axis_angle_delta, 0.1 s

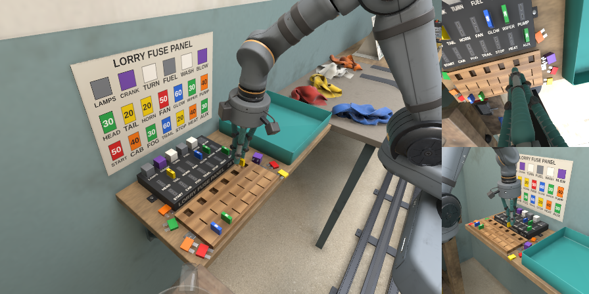R 568 67 93, 9 0 -100, 50 -86 4, 11. Base. Camera 265 519 542, 50 -62 -61, -76 -65 3

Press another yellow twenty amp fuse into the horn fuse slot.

position: 4.5 3.6 0.0; rotation: 0.17 -0.98 0.06 0.8; gripper: 0.6
base: 0.0 0.0 0.0
